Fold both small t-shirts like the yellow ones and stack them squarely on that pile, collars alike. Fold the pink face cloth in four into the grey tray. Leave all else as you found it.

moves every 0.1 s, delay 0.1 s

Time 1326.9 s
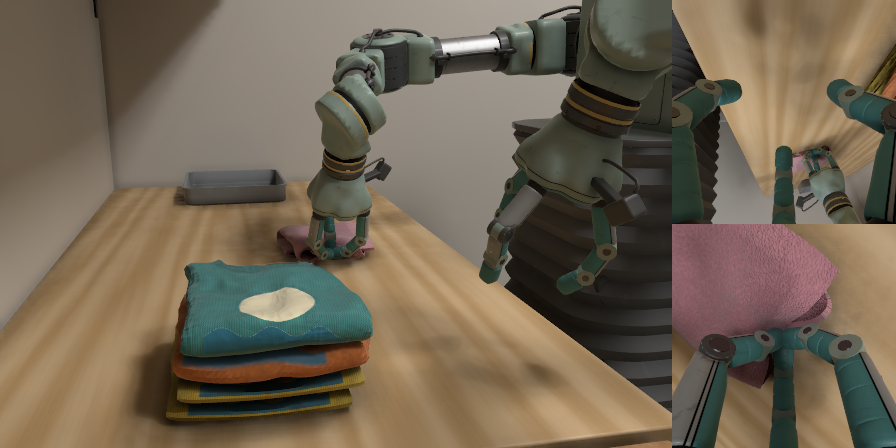C513 R498565480490591540523541412000t500493644i506502642m495502642e519495524 L544543397474592529423499436079t500548647i541476647m459476647e615478338

R501498502502500501500
R501497502503500501500
R500496502503500501500
R500495502503500501500
R500494502503500501500
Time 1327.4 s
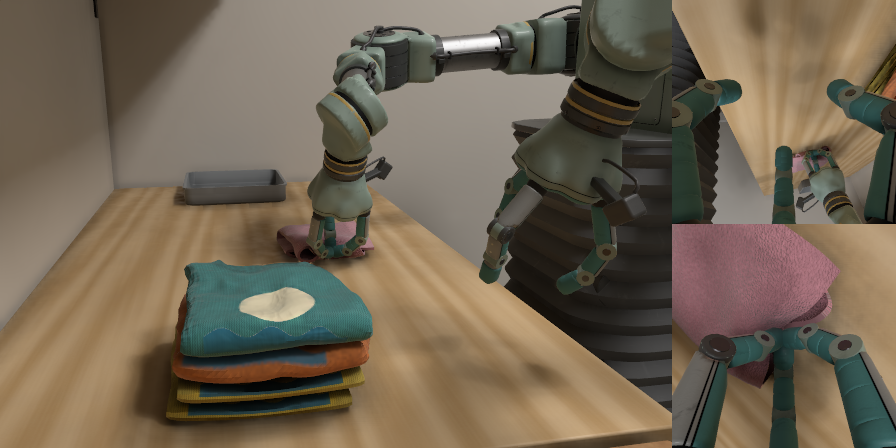C513 R497565481489589543523545413000t500493644i506502643m495502643e519494522 L544543397474592529423499436079t500548647i541476647m459476647e615478338

R500493502503500501500
R500492502503500501500
R500492502503500501500
R501492503503500501500
R501492503m520488484
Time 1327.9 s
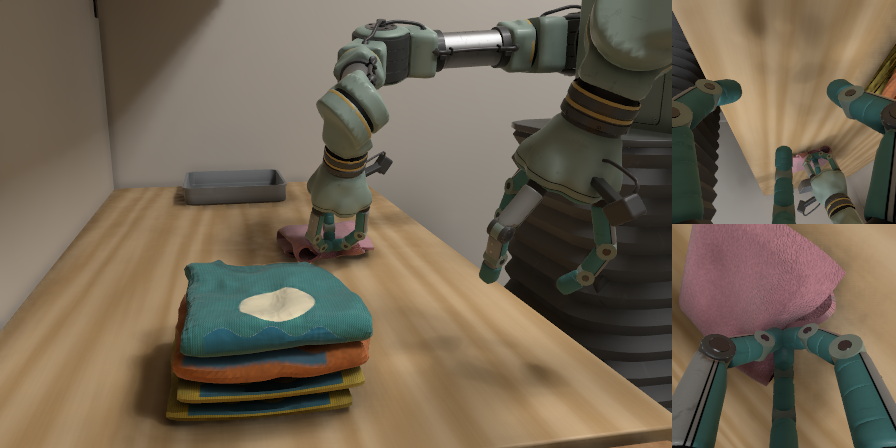C513 R497562481488587547522549416000t500493644i506502643m495503643e519491520 L544543397474592529423499436079t500548647i541476647m459476647e615478338

R500492504502500500500
R500493505t500499503i501502504m498501504
R500495504501500500500
Rt500501502m500501503
Rt500505500i497499501m503498501
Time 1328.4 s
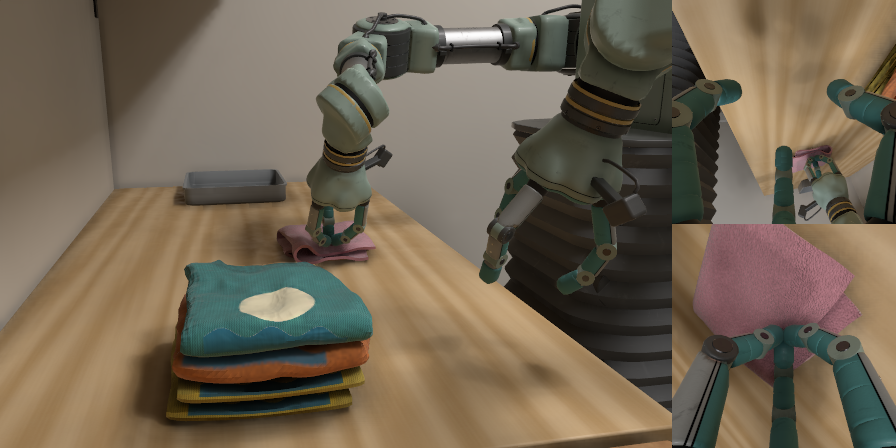C513 R497560483488586549522551417001t500491647i507504646m493504646e519489520 L544543397474592529423499436079t500548647i541476647m459476647e615478338

Rt500506497i494497497m506497497
R501498500499498499500t500504497i495498497m504497497
R502496500499496498500t500502498i497499498m502498498
R502495499498494497500t500497500i502502500m497501500
R502494499498493496500t500499500i501501500m498501500
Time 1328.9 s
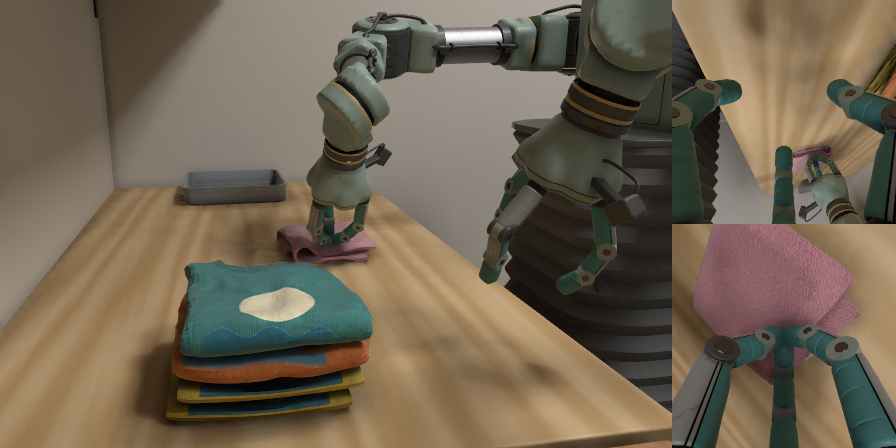C513 R497559482487587548525550417000t500492647i507504647m493504647e519489520 L544543397474592529423499436079t500548647i541476647m459476647e615478338

R502494498497492496500t500496500i504503500m496502500
R503494498497492495500t500499500i501501500m499501500
R503494497497492495500t500495500i505503500m496503500
R503494498497491494500t500499500i501501500m499501500
R503494497497490494500t500494500i505503500m495503500
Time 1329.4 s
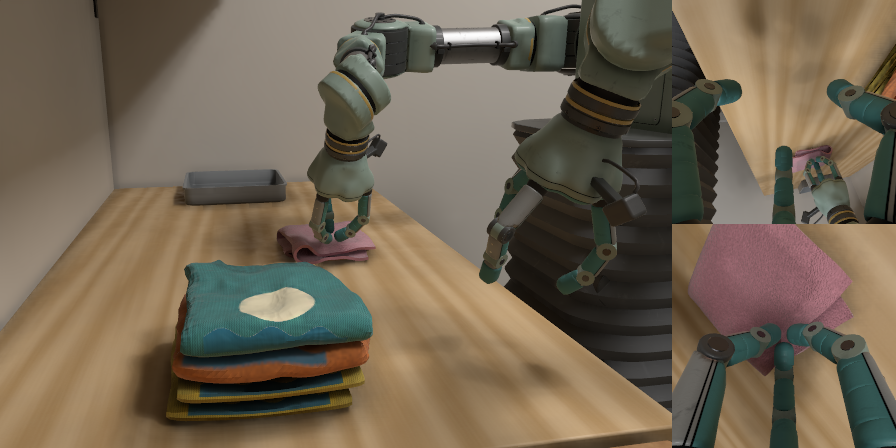C513 R498557481488589543538545419009t500487647i511506646m490506647e519489523 L544543397474592529423499436079t500548647i541476647m459476647e615478338

R503494498496489494500t500499500i501501500m498501500
R503494497496488494500t500494500i506503500m494503500
R503495498496488493500t500499500i502501500m499501500
R503495498496487493500t500493500i506503500m494503500
R503497499496486493500t500499500i501501500m499501500
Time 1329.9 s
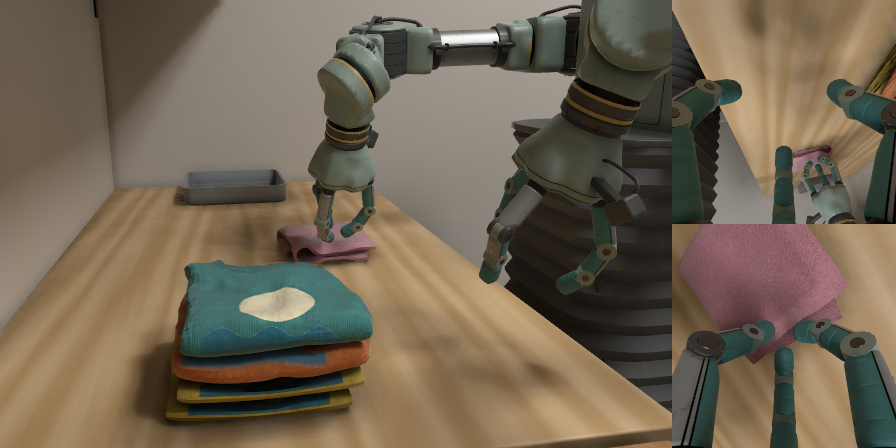C513 R499556479490592537554536424019t500482647i515509646m485509647e518490526 L544543397474592529423499436079t500548647i541476647m459476647e615478338

R503497500496485494500t500494500i506503500m494503500
R503499500496485494500t500499500i501501500m499501500
R503498500496485494500t500494500i505503500m495503500
R503499500497485495500t500499500i501501500m499501500
R503499500497485495500t500495500i505503500m495503500e501516506
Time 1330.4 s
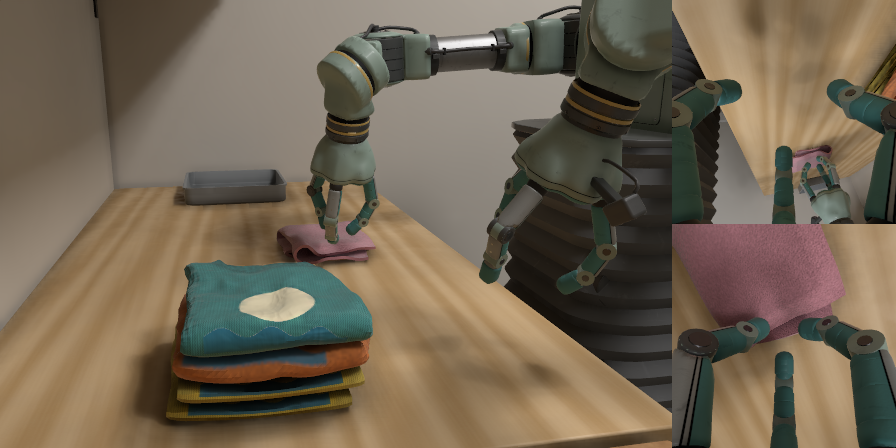C513 R500555478492595528574525438032t500476647i521512646m480512647e518494531 L544543397474592529423499436079t500548647i541476647m459476647e615478338

R502500501497485495500t500499500i501500500m499501500
R502500500497486495500t500495500i505502500m495502500
R503500501497486496500t500499500i501500500m499500500
R503501500497487496500t500496500i504502500m496502500
R503501501497488496500t500499500i501501500m499501500
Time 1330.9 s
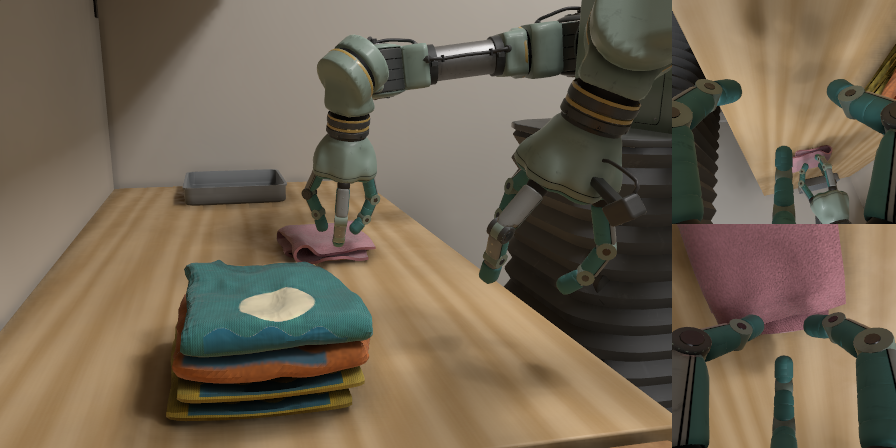C513 R500556478492597523586518452039t500472647i524514646m476514647e519498533 L544543397474592529423499436079t500548647i541476647m459476647e615478338

R502501501498489496500t500496500i504502500m496502500
R502501501498490497500t500499500i501501500m499501500
R502501501498491497500t500497500i503502500m497502500
R502501501498491497500t500499500i501501500m499501500
R502501501498492497500t500497500i503502500m497501500
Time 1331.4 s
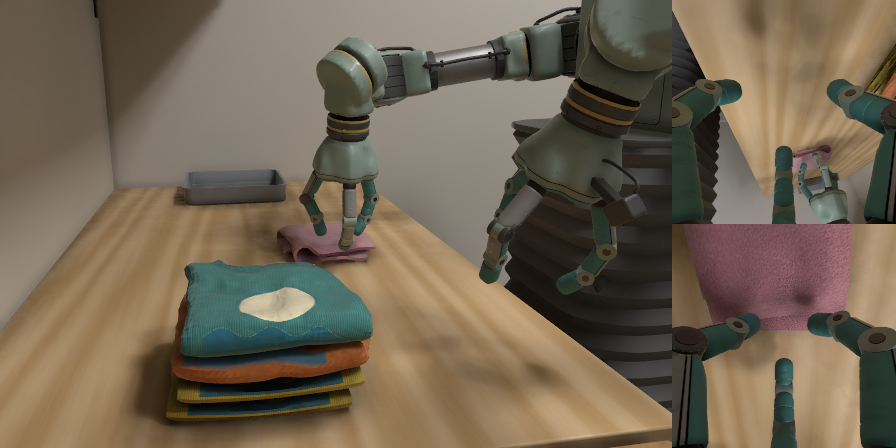C513 R501557478494598519593512466047t500469647i527516647m473516647e519502535 L544543397474592529423499436079t500548647i541476647m459476647e615478338

R502502501498492498500i502501500m498501500
R501501501499494498500
hold
hold
R501499501
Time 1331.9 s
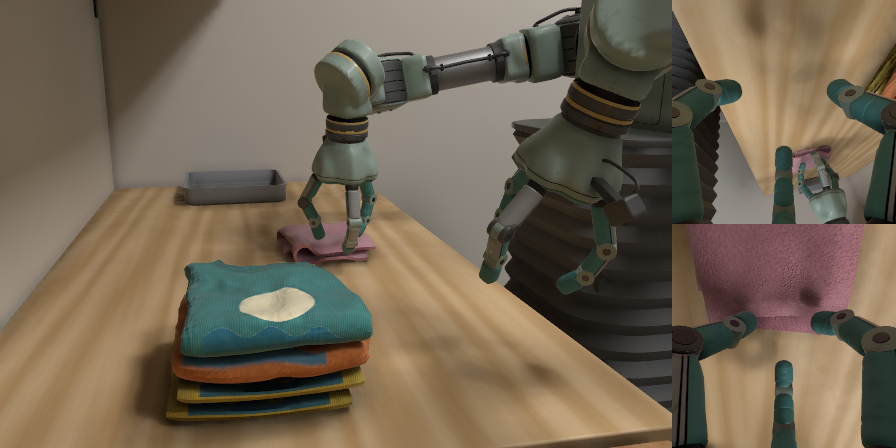C513 R501558478496598517596509474052t500466647i529517647m471517647e520504536 L544543397474592529423499436079t500548647i541476647m459476647e615478338

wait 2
R501501502
R500504502
R500507503
R500509503499500501500
R500510504
R499510504
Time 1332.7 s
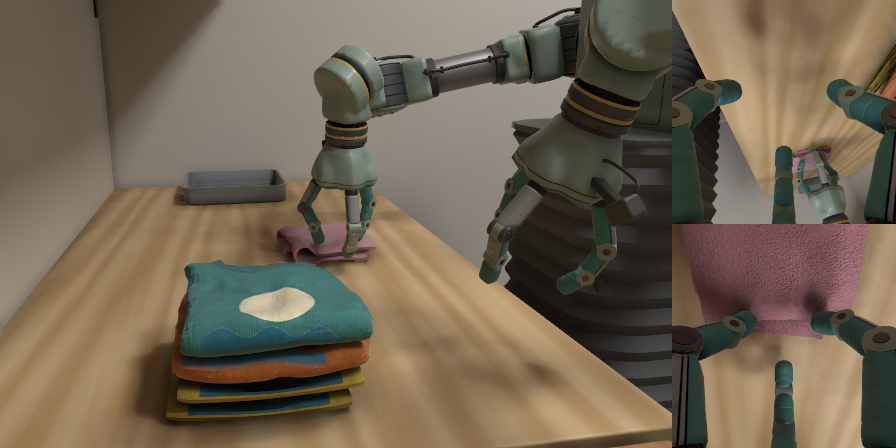C513 R501560478496598517596509474052t500466647i529517647m470517647e520506537 L544543397474592529423499436079t500548647i541476647m459476647e615478338

R499508503
R500507503
R500504502
hold
hold
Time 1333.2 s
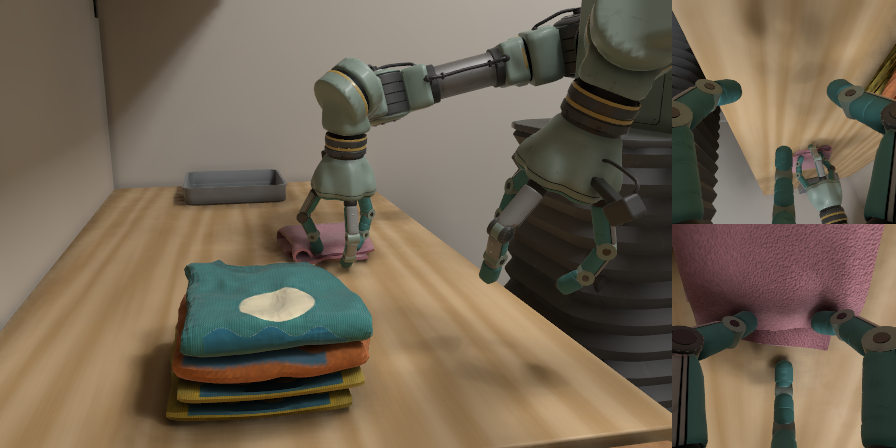C513 R501564479495599516596509474052t500466647i530517647m470517647e521510538 L544543397474592529423499436079t500548647i541476647m459476647e615478338

hold
Rt500500499
R501501501
hold
Rt500499500
R501501502
hold
Rt500503500i495497499m505497499
R501502502502500500500t500513497i483490494m517491494
R500501502503500501500t500521492i473485487m527485487
R501500502503500501500t500523490i473484485m527485485
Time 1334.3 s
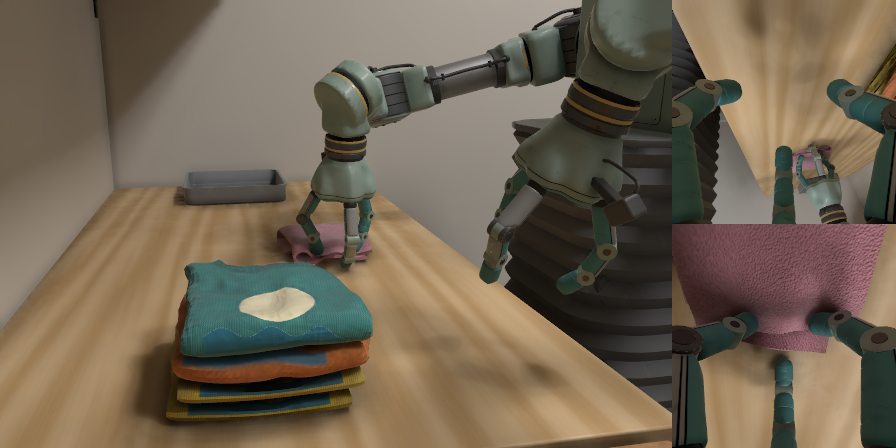C513 R500564479495598517596509474042t500470646i525514645m476514645e521510538 L544543397474592529423499436079t500548647i541476647m459476647e615478338

R500499502503500501500t500517493i481489490m519489490
R501500502503500501500t500508498i490495497m508496498
R500500502503500501500t500502501i497499501m502500502
R500501502503500501500t500499502i501501503m498502504
R500501502503500501500t500502501i498500501m500501502
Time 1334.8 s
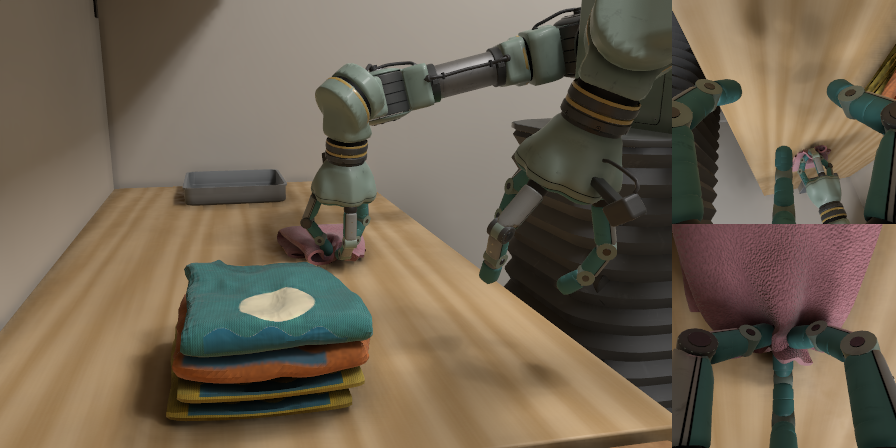C513 R500565480494598521596511475009t500483643i510505641m491504640e521509536 L544543397474592529423499436079t500548647i541476647m459476647e615478338

R501501502504500501500i498499501m501500502
R501501502505500501500t500506499i495497499m505498499
R501501503505500502500m505497498
R501502503506500502500t500511496i489493494m511494494
R501502503506500502500t500516492i482489488m518490489
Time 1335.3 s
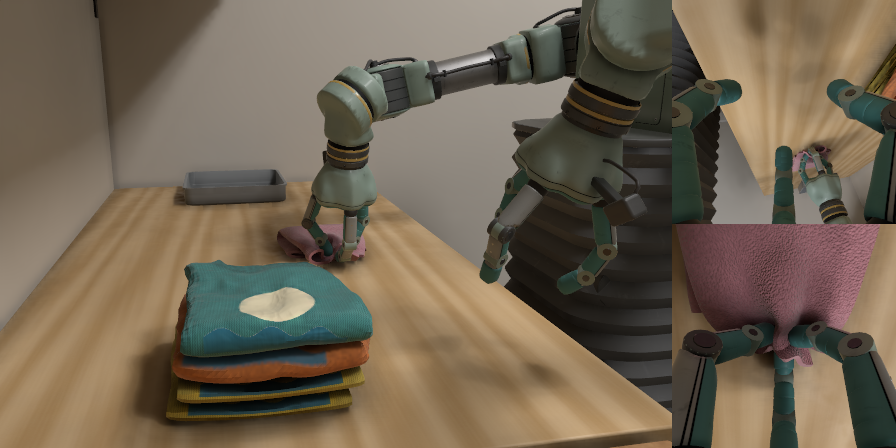C513 R500565480492596527596515476010t500484644i510506643m490506643e520507533 L544543397474592529423499436079t500548647i541476647m459476647e615478338

R501501502506500502500t500518490i479487485m521488486
R501501502505500501500
R501501502504500501500t500518490i479488485m520489486
hold
R500501502
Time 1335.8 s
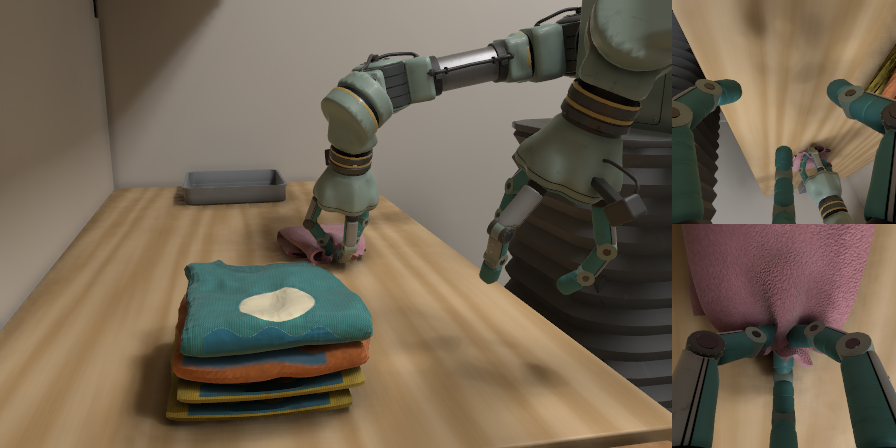C513 R500565481490593535595519477007t500486644i510505643m491504642e520505529 L544543397474592529423499436079t500548647i541476647m459476647e615478338

hold
hold
hold
R501502502
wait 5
R501498502
hold
R500497503
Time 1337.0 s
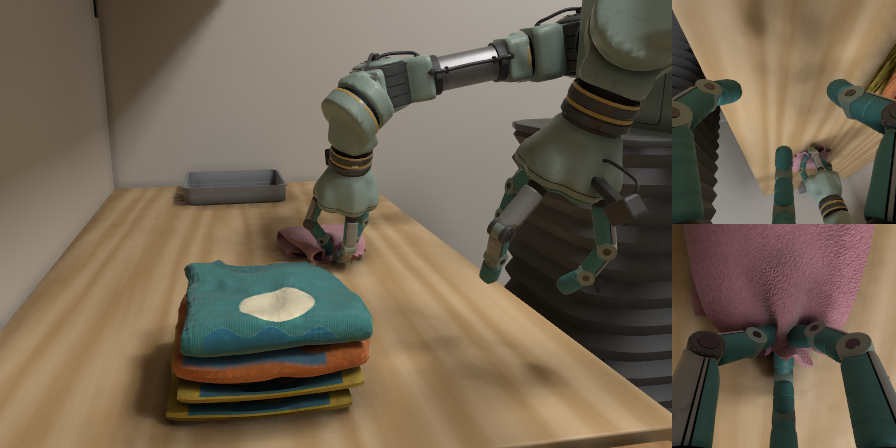C513 R500565481490593536595519477006t500487644i510505643m491504642e520505529 L544543397474592529423499436079t500548647i541476647m459476647e615478338

R500496503t500515492i481489487m518490488
R500494502t500509496i488493493m511494494
R501494502t500505498i493496497m506497498
R501494502t500506497i492496496m507496497
R501493502t500507497
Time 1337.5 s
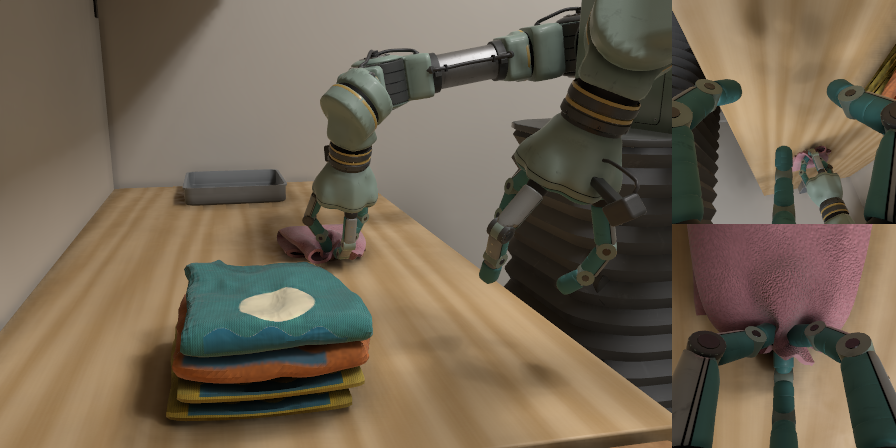C513 R500564481490593536595519477008t500485645i510506644m491505643e520503529 L544543397474592529423499436079t500548647i541476647m459476647e615478338

R500493502500500499500i491495495m508496496
R500492502
R500493503t500508497
R500493503
R500493504
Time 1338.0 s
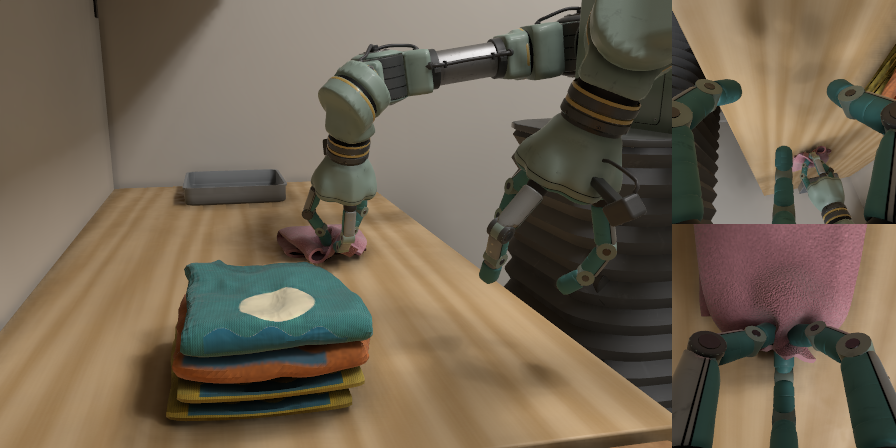C513 R500561482491593536596518477008t500486645i510506644m491505643e519501530 L544543397474592529423499436079t500548647i541476647m459476647e615478338

R500493504i490494495m508495496
R500492504t500508496
R500492504
R499492505m509495495
R499493506
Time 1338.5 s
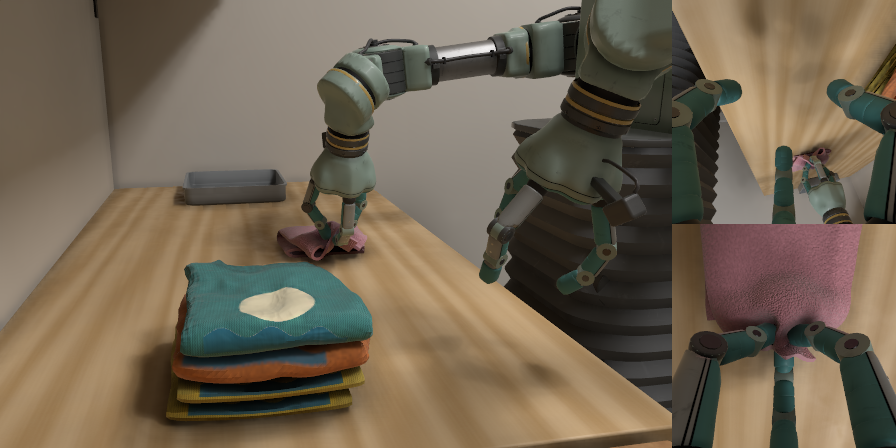C513 R499559483491593536596518477008t500486645i510506645m491505644e519499531 L544543397474592529423499436079t500548647i541476647m459476647e615478338

R499493507499500499500
R499492508
R499492508
R499493509499500500500
R499494509
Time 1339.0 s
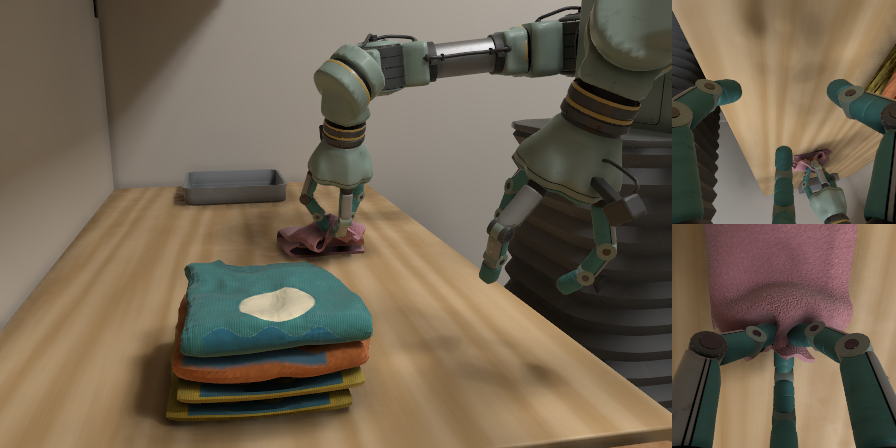C513 R498556486492593535596517477008t500486645i510506645m491505644e518497534 L544543397474592529423499436079t500548647i541476647m459476647e615478338

R499495509498500500500
R499496508
R498498509
R499500509
R499501509
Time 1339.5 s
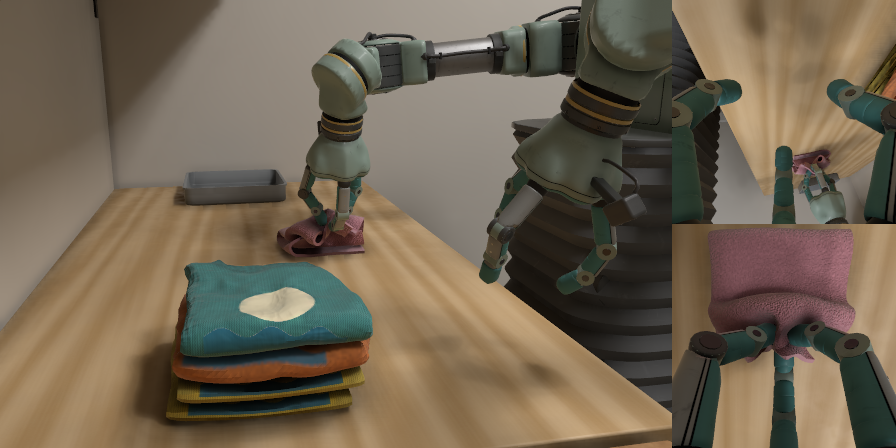C513 R498555489492594533596517477008t500486645i510506645m491505644e518496538 L544543397474592529423499436079t500548647i541476647m459476647e615478338

R499502508
R499503507
R499504506
R500504504
R500504503
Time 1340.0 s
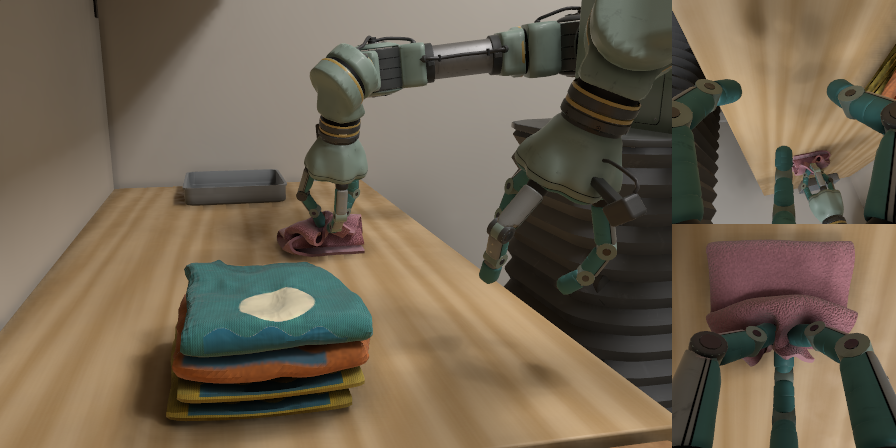C513 R497557492492594533596517477008t500486645i510506645m491505644e519497540 L544543397474592529423499436079t500548647i541476647m459476647e615478338

R501504501501500500500
R501504501
R501504500501500501500
R501504500501500501500
R501504499
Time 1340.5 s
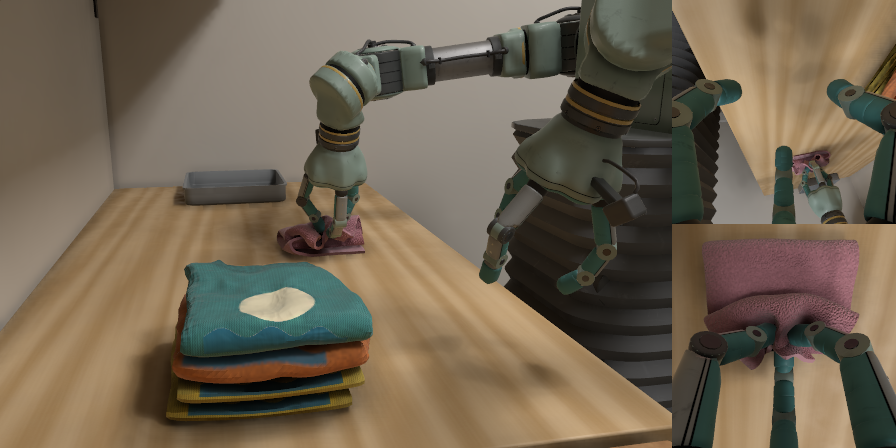C513 R497559492491594534596517477008t500486645i510506645m491505644e519499540 L544543397474592529423499436079t500548647i541476647m459476647e615478338

R501503499501500500500
R501503499501500500500
R502503499
R502504498501500501500
Re501508495
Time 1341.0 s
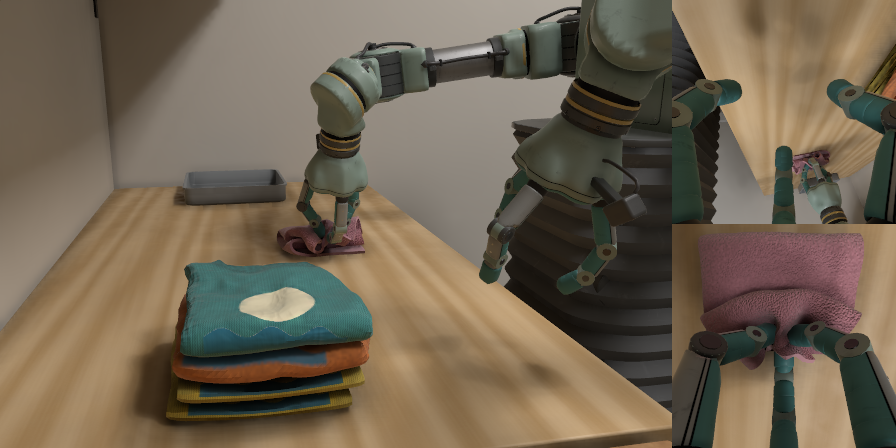C513 R497561491491593536596518477008t500486645i510506645m491505644e519500538 L544543397474592529423499436079t500548647i541476647m459476647e615478338

hold
hold
hold
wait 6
R501497500
R501495499
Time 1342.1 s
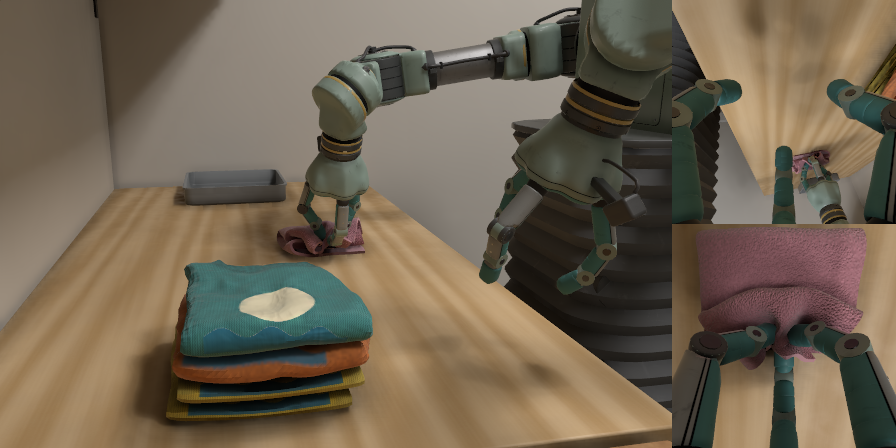C513 R497561490491593536596519477008t500486645i510506645m491505644e519502538 L544543397474592529423499436079t500548647i541476647m459476647e615478338

R501494498
R501493498
R501493499
R501492499
R501491499
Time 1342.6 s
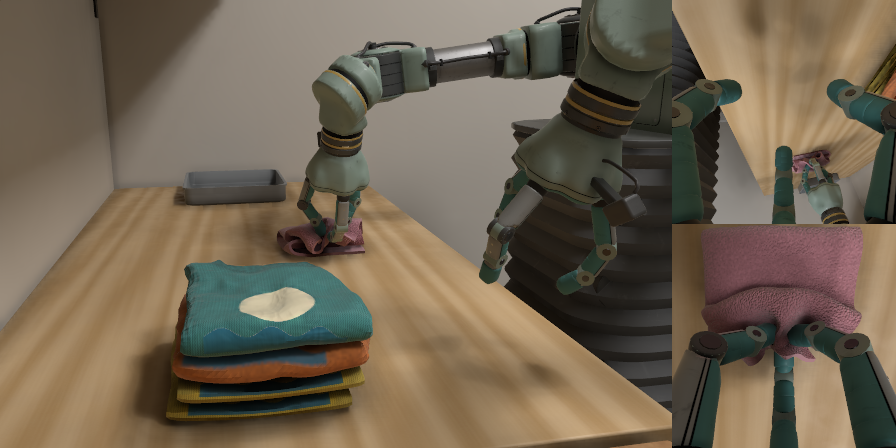C513 R497559489491593536596519477008t500486645i510506645m491505644e519500537 L544543397474592529423499436079t500548647i541476647m459476647e615478338

R501491499
R502490499
R502490499
R501489500499500500500
R500489500
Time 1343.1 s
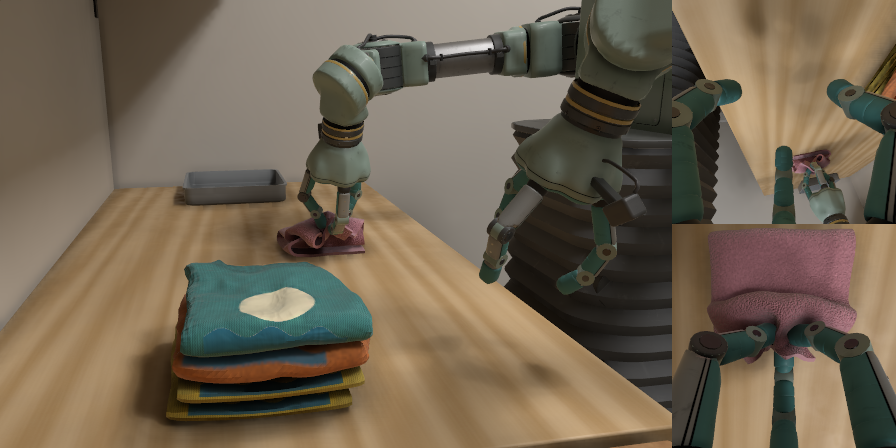C513 R498556488491593536596519477008t500486645i510506645m491505644e518497536 L544543397474592529423499436079t500548647i541476647m459476647e615478338

R500489501498500499500
R500489502497500499500
R500489503497500499500
R500489504496500499500
R500490504
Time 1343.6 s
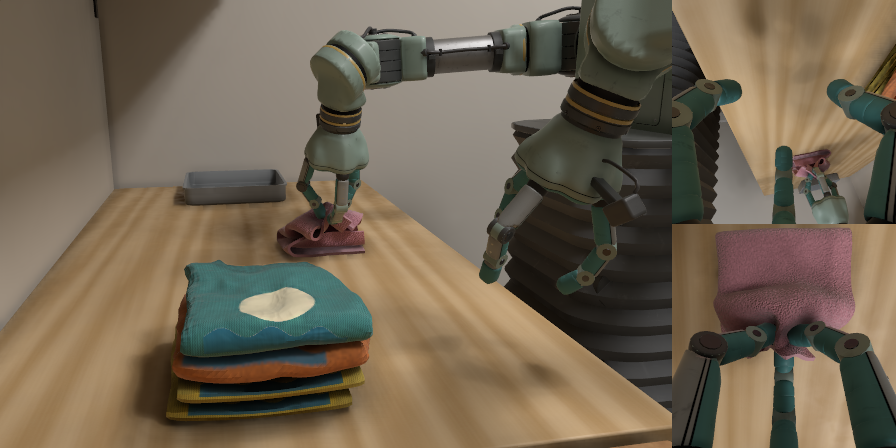C513 R497552489492594533596517477008t500486645i510506645m491505644e518494538 L544543397474592529423499436079t500548647i541476647m459476647e615478338

R500490504497500499500
R500491505497500499500
R499491505497500499500
R499492505497500499500
R499492505497500499500
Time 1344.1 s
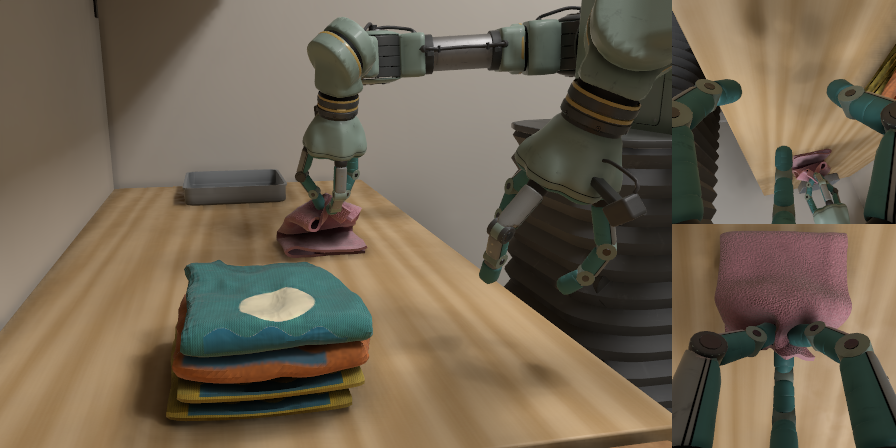C513 R497548490493595529596514476008t500486645i510506645m491505644e518492541 L544543397474592529423499436079t500548647i541476647m459476647e615478338

R499493505
R499494505498500500500
R500494505498500500500
R500494505498500500500
hold
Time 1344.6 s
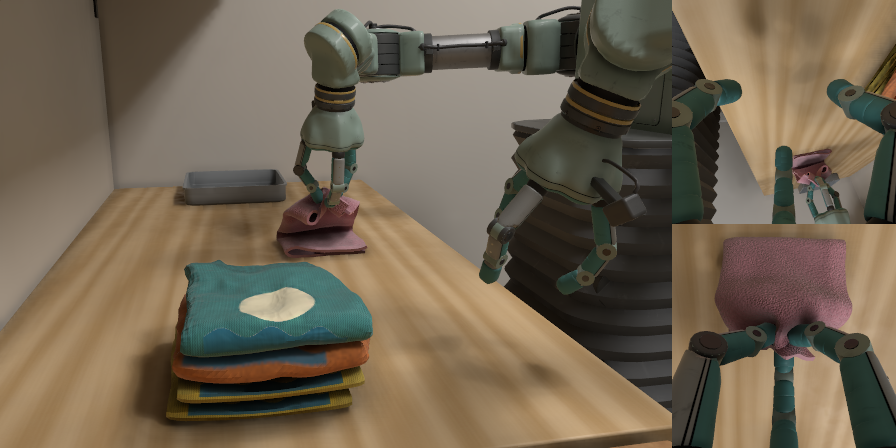C513 R496546492494596526596513476008t500486645i510506645m491505644e518491544 L544543397474592529423499436079t500548647i541476647m459476647e615478338

R500497503
hold
hold
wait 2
R500498503498500500500
R500497504497500499500
